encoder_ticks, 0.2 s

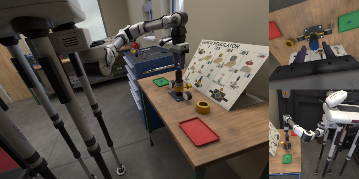R joints -57 106 79 116 -109 -93 -61, 660 -29 1043, 0 1 -100, 1 100 1, 55. Torso joints 653. Base. Camera 309 -633 1282, 12 88 -46, 96 -22 -17
1405,3251,2945,3365,808,987,1358,55,653,0,0,2048

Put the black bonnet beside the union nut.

1406,3224,2979,3384,846,1009,1350,55,653,0,0,2048
